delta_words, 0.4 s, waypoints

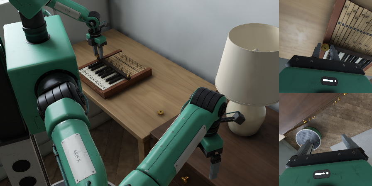R 141 766 666, 0 100 0, 33 0 -94, 110. L -276 970 1613, 0 100 0, 73 0 -68, 33. Base. Camera 1824, -3 61 79, 100 5 0

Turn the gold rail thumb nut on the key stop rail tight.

R right 0 L up 1 tipnear 1 ccw 45
